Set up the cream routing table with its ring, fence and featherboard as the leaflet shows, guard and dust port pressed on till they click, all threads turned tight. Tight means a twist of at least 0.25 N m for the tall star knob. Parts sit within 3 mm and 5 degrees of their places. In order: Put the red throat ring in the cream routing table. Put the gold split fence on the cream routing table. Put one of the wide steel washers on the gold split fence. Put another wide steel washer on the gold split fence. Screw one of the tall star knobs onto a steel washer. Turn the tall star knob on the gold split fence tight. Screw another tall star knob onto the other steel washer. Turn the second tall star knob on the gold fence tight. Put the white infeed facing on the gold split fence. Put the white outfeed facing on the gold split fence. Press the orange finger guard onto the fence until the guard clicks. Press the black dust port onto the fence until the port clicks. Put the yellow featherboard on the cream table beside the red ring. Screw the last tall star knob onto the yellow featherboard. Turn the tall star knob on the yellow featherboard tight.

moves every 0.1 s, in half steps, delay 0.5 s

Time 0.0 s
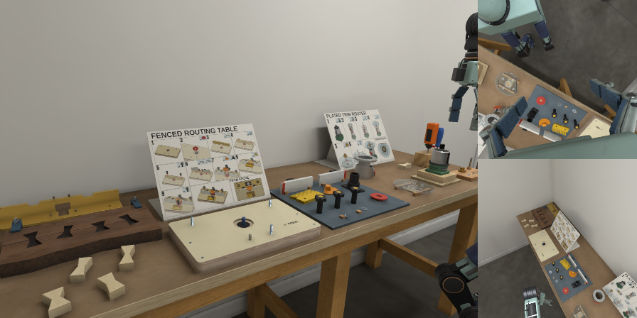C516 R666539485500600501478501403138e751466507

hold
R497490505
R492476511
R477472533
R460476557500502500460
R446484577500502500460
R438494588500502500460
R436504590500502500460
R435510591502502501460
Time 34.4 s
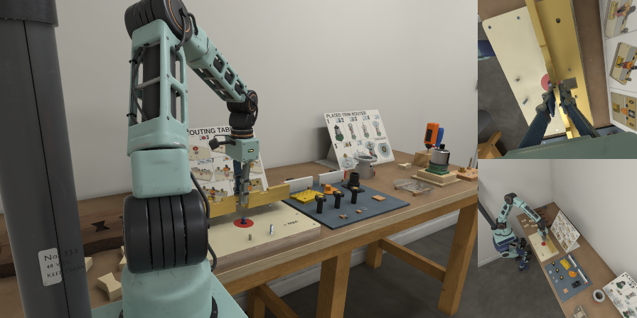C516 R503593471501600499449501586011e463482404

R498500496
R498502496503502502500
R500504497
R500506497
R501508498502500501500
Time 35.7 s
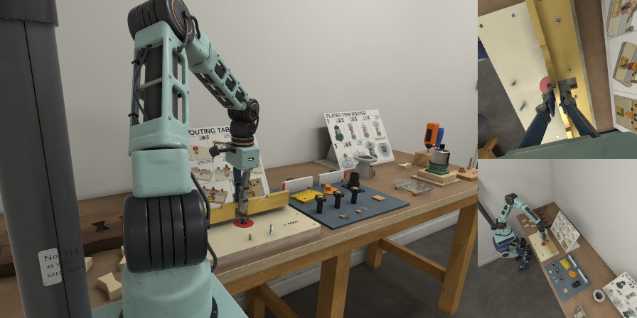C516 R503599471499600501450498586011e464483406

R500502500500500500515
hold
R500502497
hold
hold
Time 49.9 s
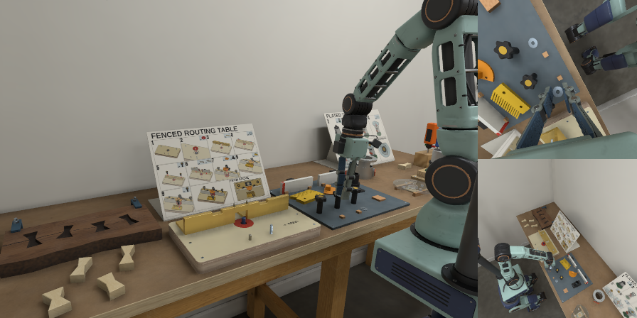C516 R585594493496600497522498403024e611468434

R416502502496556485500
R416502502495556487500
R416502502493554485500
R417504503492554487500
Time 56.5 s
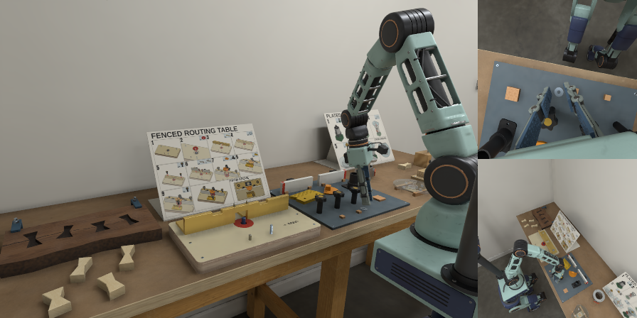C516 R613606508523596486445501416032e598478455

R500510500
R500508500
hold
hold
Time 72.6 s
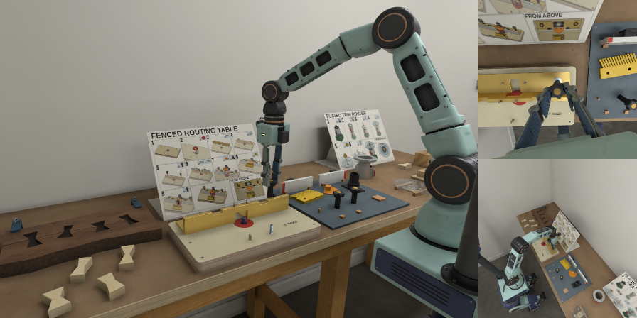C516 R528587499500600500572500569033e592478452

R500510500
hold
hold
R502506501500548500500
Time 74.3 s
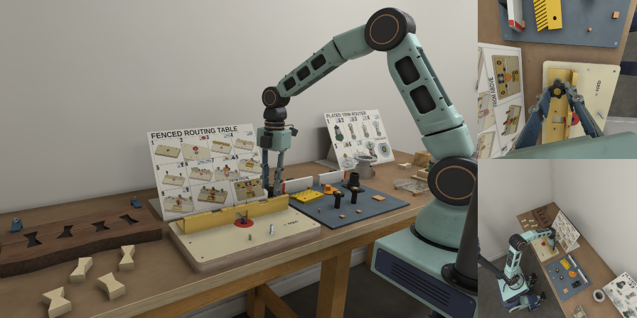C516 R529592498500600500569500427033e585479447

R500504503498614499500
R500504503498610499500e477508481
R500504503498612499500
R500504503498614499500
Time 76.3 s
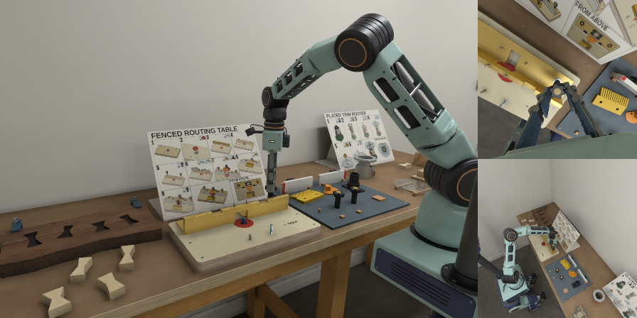C516 R529592498501600499529501596033e562488425

hold
R500500500500492500500
R500500500500454500500
R500500500500412500500
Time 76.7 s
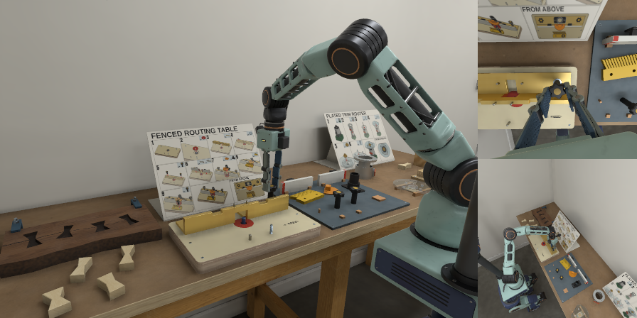C516 R529592498501600499571500570038e559491422

R500500500500394500500
R500500500500388500500
R500500500500390500500e525484520
R500500500500390500500
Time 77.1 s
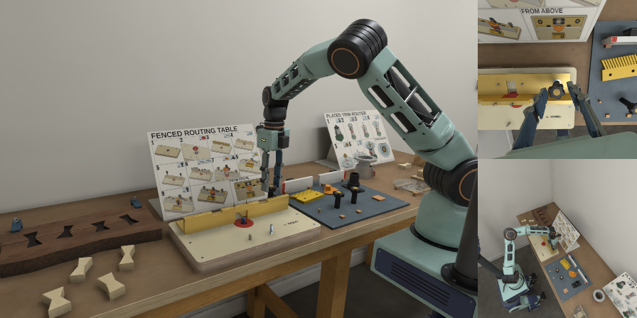C516 R529592499501600499570500571049e559490423

R501500498500390500500
R500498500499388502500
R500500500499390502500
R500500500500390500500
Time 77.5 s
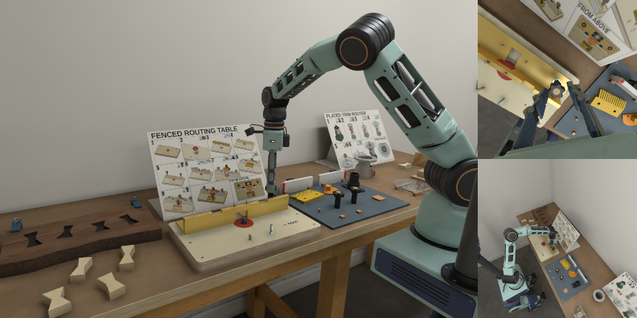C516 R529592499501600499504501600049e565486427

R500500500500392500500e516494516
R500500500500390500500
R500502500500390500500
R500500500500392500500
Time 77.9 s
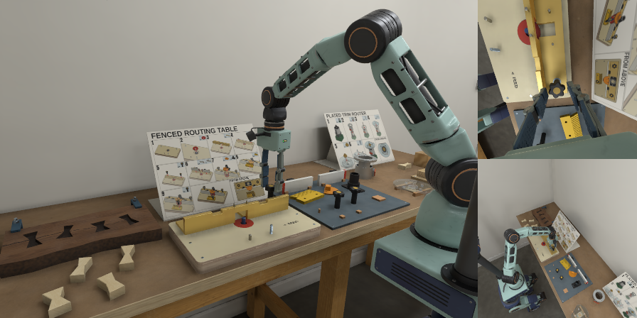C516 R529592498501600500428501569049e571483432

R500500500500390500500
R500500500500388500500
R501500498500388500500
R501500498499390502500
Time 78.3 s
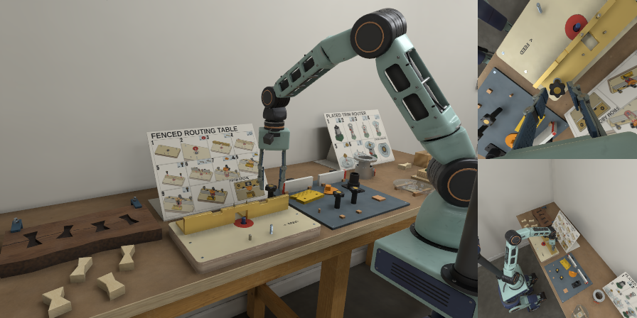C516 R529592499501600500400501493049e575481436

R500500500497390500500e511498515
R500500500500390500500
R498500499500390500500
R500500500500388500500
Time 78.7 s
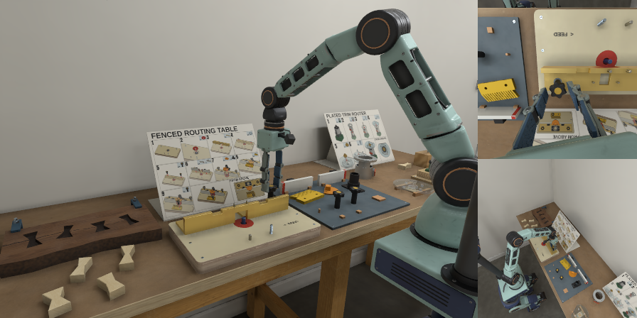C516 R529592499501600500446500416049e580480442

R500502500500390500500
R500500500500390500500
R500500500499388502500
R500500500499392502500
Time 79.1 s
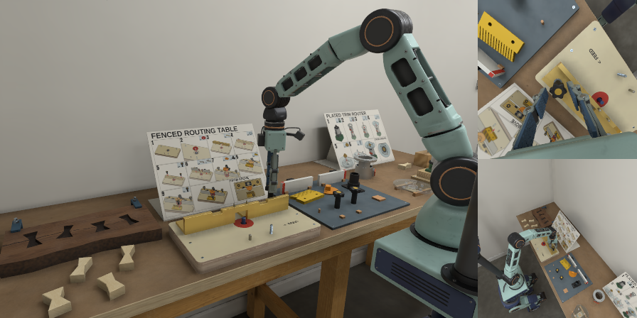C516 R529592499500600500516499401049e582479444

R501500498500390500500e512500511
R501500498502388501500
R498500499499390502500
R502500501499398502500
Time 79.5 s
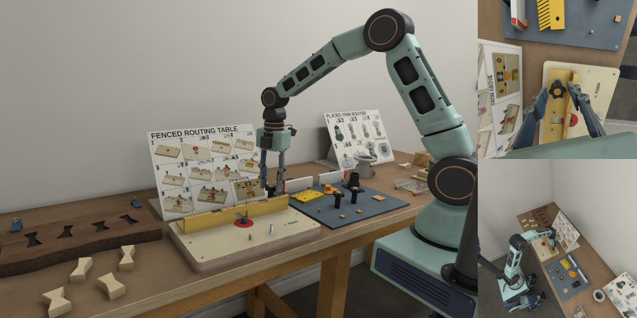C516 R529592499501600500585499447049e586479448

R500500500500436500500
R500500500500476500500
hold
hold
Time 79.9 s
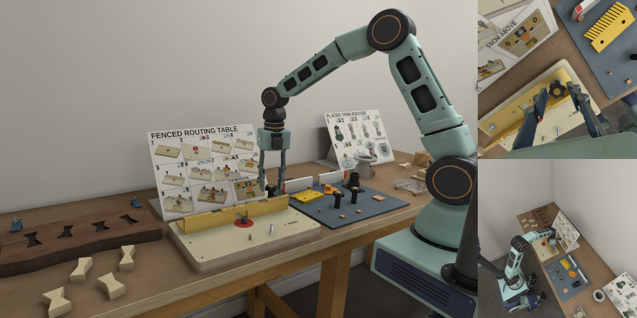C516 R529592498501600500593499537049e590479453

R498500499500502500460
R498500499500502500460
R500500500500500500460
R500500500500500500460
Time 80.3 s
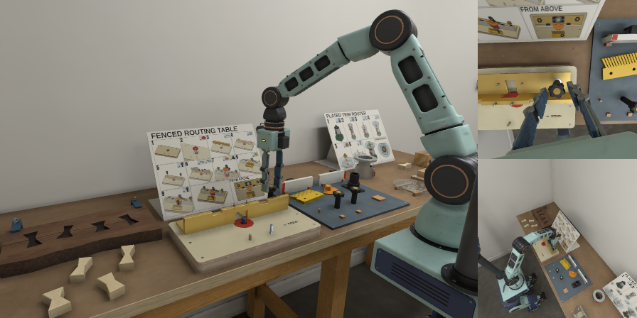C516 R529592499501600500571500570049e591480454

hold
hold
R502500501500508500500
R502500501500546500500
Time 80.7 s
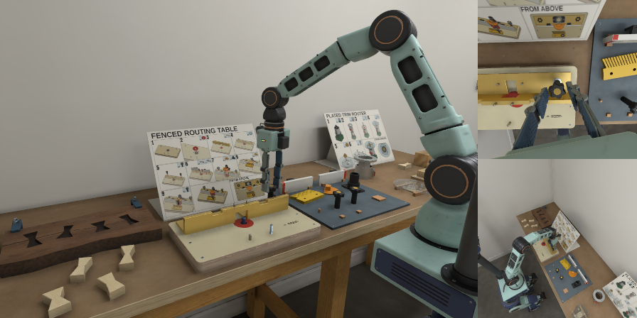C516 R529592499501600500572500570040e591480454

R502500501500588500500
R502500501501608498500
R502500501501610498500e482498477
R502500501501612498500
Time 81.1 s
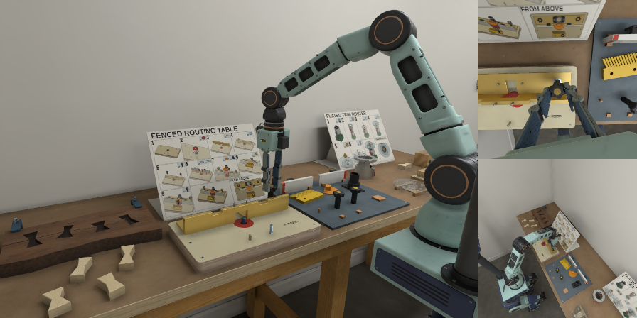C516 R529592499501600500572500570033e591480454

R502498501501610498500
R502498501500610497500
R502498501500608497500
R502498501500612497500
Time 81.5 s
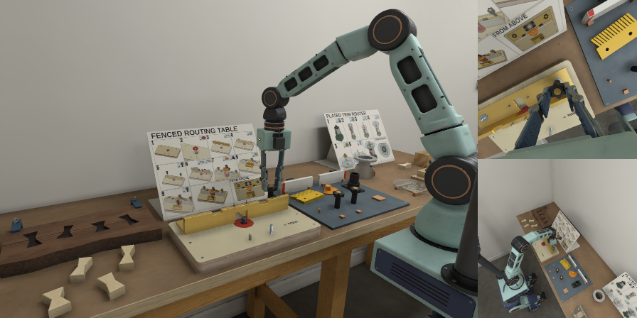C516 R529592498500600499599500511033e588479450

R502498501500610497500
R502498501500610497500e479504481
R502498501498612499500
R500498503498612499500
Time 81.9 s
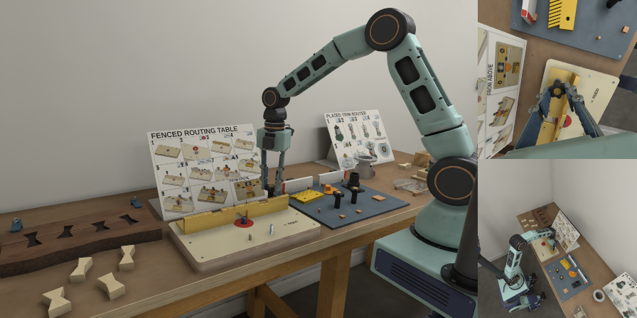C516 R529592498500600500575500434033e585479447

R500498503498612499500
R500498503498612499500
R500498503498612499500
R500498503498610499500e478506479
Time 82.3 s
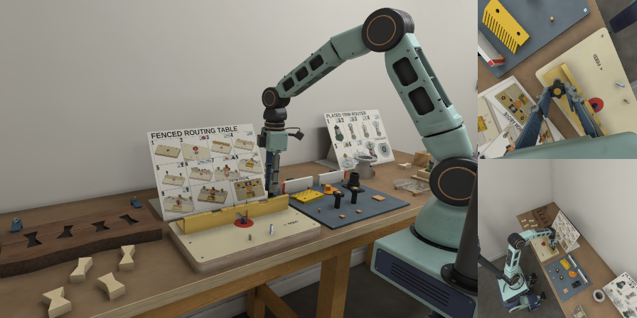C516 R529592498500600500512500401033e583479444

R500498503500610500500
R500496503500612500500
R500496503500610500500
R500496503500610500500
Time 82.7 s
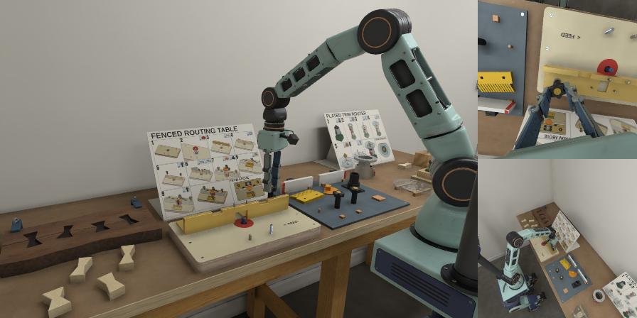C516 R529592498500600500434501425033e579480440

R500496503500610500500
R500496503500610500500e476512475
R500496503500612500500
R500496503500610500500
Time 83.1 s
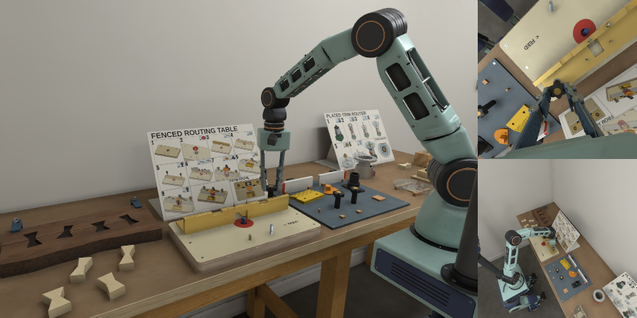C516 R529592498501600500400501499033e575481436

R500496503500610500500
R500496503500612500500
R499496504500612500500
R501494506502610501500e470522474
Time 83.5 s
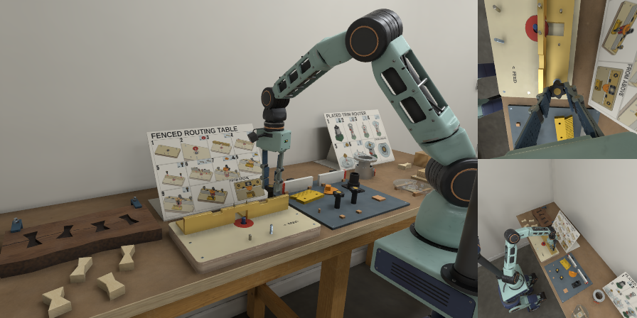C516 R529592498501600500433501574033e570483431

R501494506502604501500
R499496504500566500500
R501496506502522501515
hold
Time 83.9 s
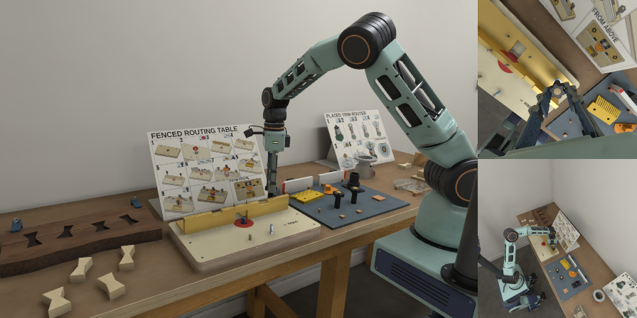C516 R529592498501600499510501600033e565486427

R501496506501500498500
hold
R500502497500492500500
R500502497500452500500
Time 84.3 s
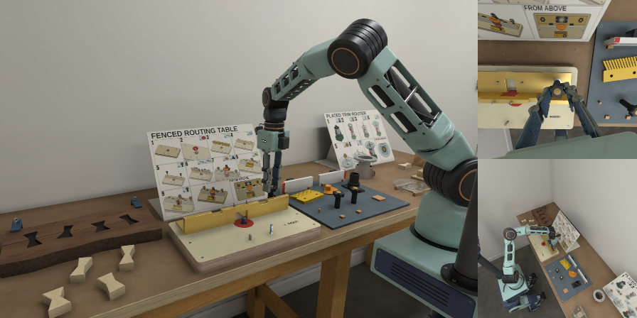C516 R529592498501600499571500570033e559491422

R500502500500412500500
R500500500500392500500
R501498498500390500500
R498500499500388500500
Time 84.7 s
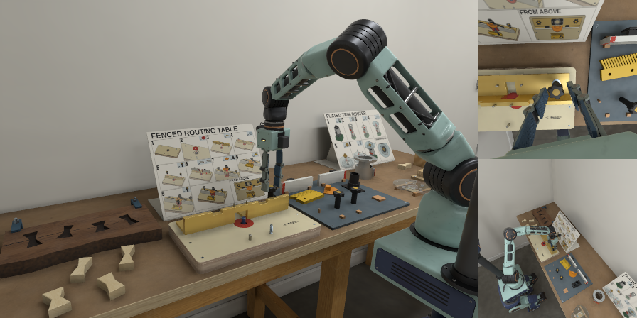C516 R529592499501600500572499569049e559491422

R500500500498392499500
R500500500500390500500e519488521
R500500500499390502500
R501500498500390500500
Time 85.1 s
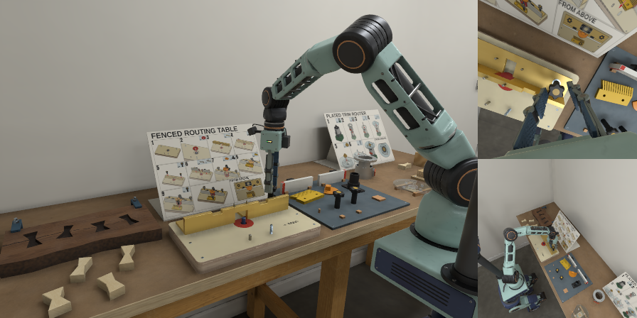C516 R529592499501600500526500597049e563487426

R502500501500390500500
R500500500500388500500
R500500500500388500500
R500500500500390500500
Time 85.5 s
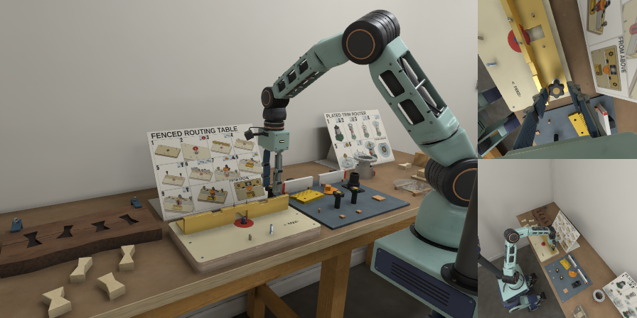C516 R529592499501600500445500583049e569484431

R500500500500390500500
R500500500500390500500e514498515
R501500498498390499500
R500500497498388499500
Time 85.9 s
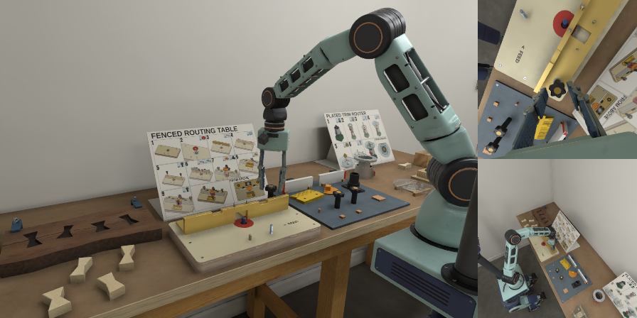C516 R529592499500600500401500514049e574481436

R500500500500390500500
R500500500499392502500
R500500500499390502500
R499500502500390500500
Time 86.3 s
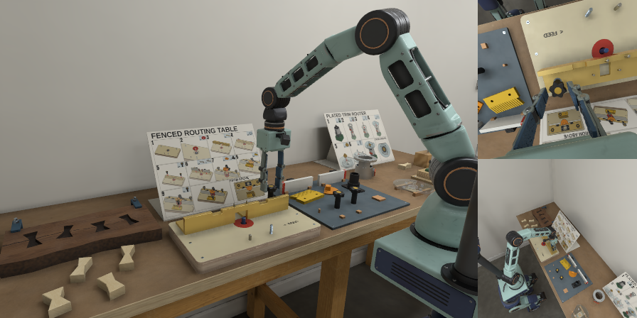C516 R529592499500600500423500436049e578480439

R500500500500390500500
R500500500500388500500e511498513
R500500500499390502500
R500500497499392502500
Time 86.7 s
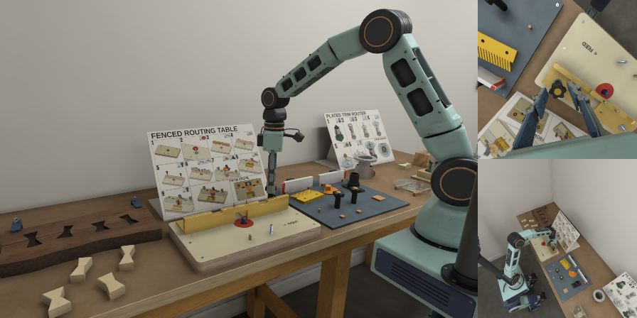C516 R529592498501600500496500400049e582480444

R502500501500392500500
R500500500502390501500
R500500500499388502500
R500500500499390502500
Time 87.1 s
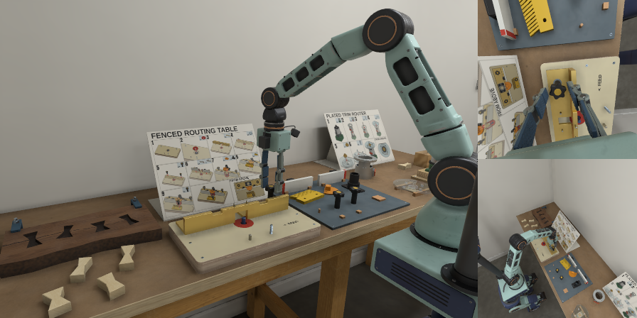C516 R529592499501600500572499431049e585479447

R500500500500398500500e509502511
R500500497500436500500
R498500499500478500500
hold
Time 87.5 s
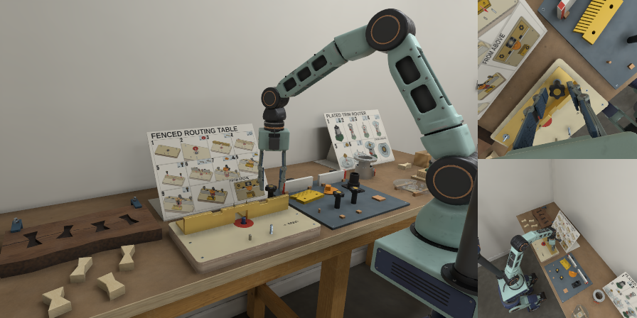C516 R529592499501600500598499517049e589479452

hold
R500500500500502500460
R502500501500500500460
R500500500500500500460
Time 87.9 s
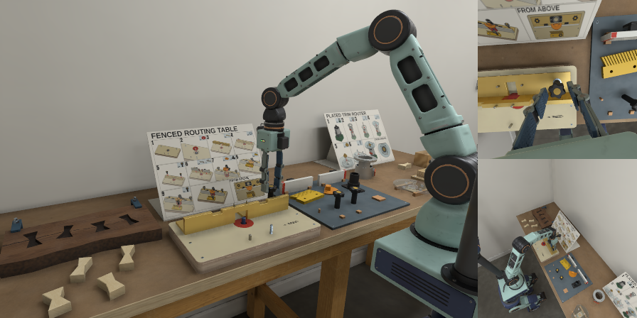C516 R529592498501600500572500569049e590480454

R500500500500500500462
hold
hold
R502500501500508500500
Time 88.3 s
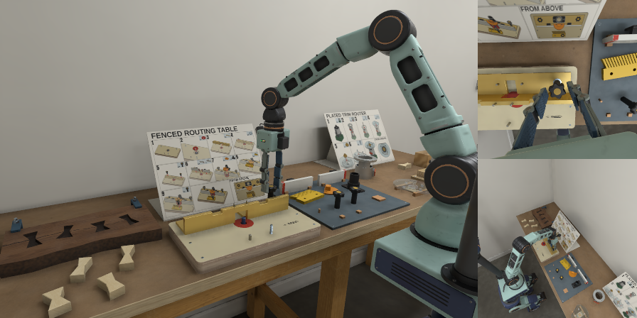C516 R529592499501600500572499570047e590480454

R502500501500548500500
R502500501500588500500
R502500501500608500500
R502500501501612498500
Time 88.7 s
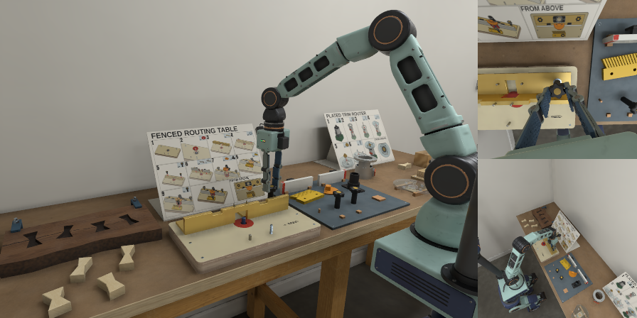C516 R529592499501600500572500570033e590480454

R502500501501612498500
R502500501501612498500
R502500501501612498500
R502498501501610498500
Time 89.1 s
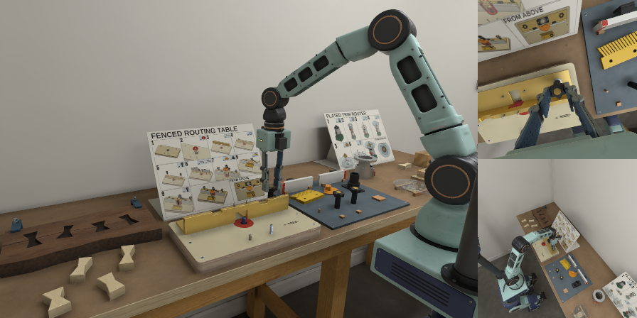C516 R529592498501600499591500542033e589480453

R502498501500612497500e479502478
R502498501500612497500
R502498501500608497500
R502498501498610499500
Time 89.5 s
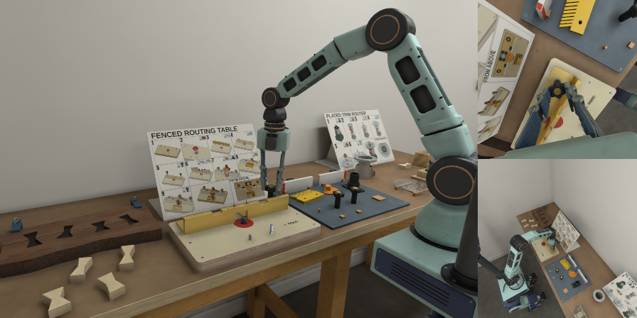C516 R529592498500600500591500460033e587479449

R500498503498612499500
R500498503498612499500
R500498503498610499500
R500498503498608499500
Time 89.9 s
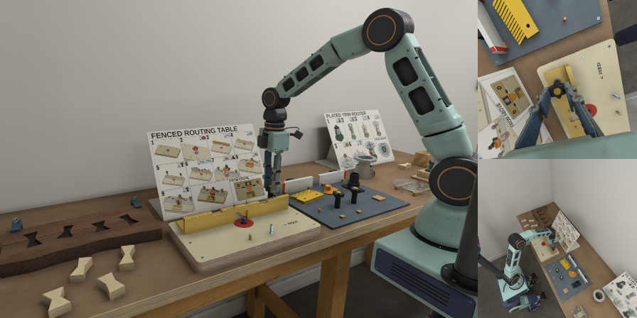C516 R529592498500600500532500405033e583479445

R500498503498610499500e477508481
R500498503498612499500
R500498503497612500500
R500496503499610502500
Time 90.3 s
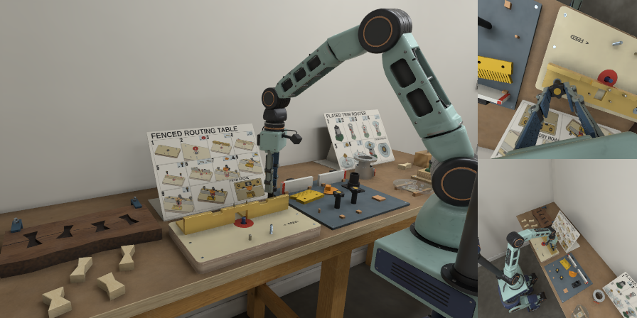C516 R529592498500600501441500419033e579480440

R500496503500608500500
R500496503500612500500e475512477
R500496503500614500500
R500496503500610500500
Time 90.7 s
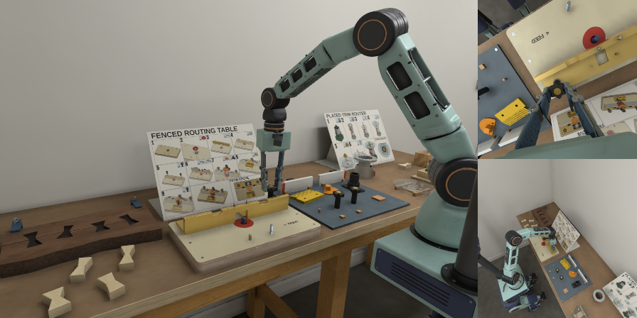C516 R529592498501600500401501489033e575481436

R500496503500610500500
R500496503500612500500
R500496503500612500500
R499496504500612500500e470522474
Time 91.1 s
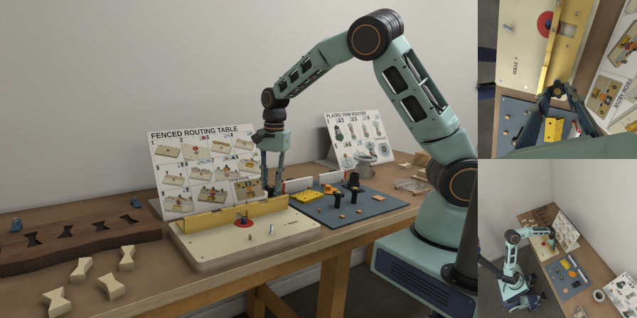C516 R529592498501600500419501558033e571483433

R499494504500612500500
R499494504500604500500
R501496506501566498500
R501496506501522498515
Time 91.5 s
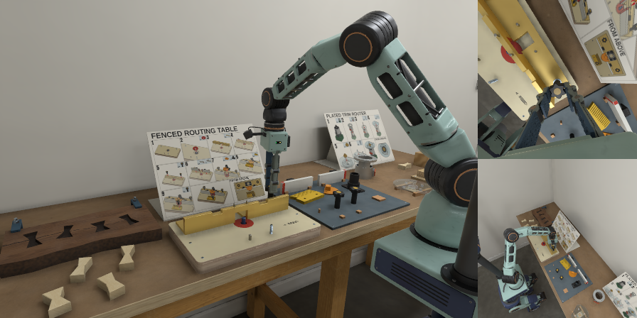C516 R529593498501600499488501599033e566485428

hold
hold
R498502499500500500500
R500502497500492500500
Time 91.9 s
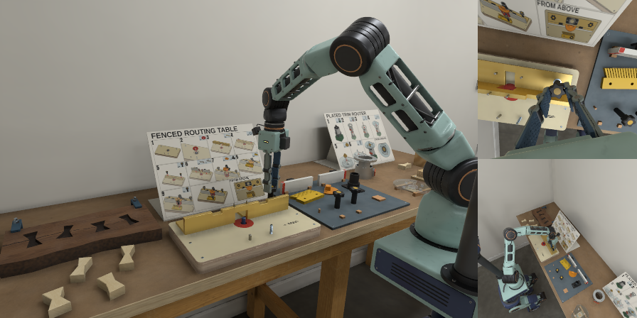C516 R529593498500600499564500576033e560490423

R500500497500452500500
R500500500500412500500
R500500500500394500500
R500500500500388500500
